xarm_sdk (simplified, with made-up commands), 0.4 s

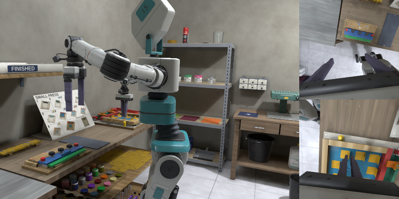R 313 -488 860, 0 0 -100, 94 -34 0, 12. L 380 330 1079, 0 0 -100, 0 -100 0, 128. Base. Camera -7 1341 1275, 7 -99 -15, -100 -7 3
right.set_servo_cartesian([312.5, -488.3, 859.8, -179.8, 0.1, 70.1])
right.set_gripper_position(80)
left.set_servo_cartesian([379.8, 329.9, 1079.1, -180.0, 0.0, 0.0])
left.set_gripper_position(850)
base.move(0.0, 0.0, 0.0)

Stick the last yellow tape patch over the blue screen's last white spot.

right.set_servo_cartesian([254.9, -521.8, 927.4, -179.9, 0.2, 70.0])
right.set_gripper_position(345)
left.set_servo_cartesian([379.7, 330.0, 1079.2, -180.0, 0.0, 0.0])
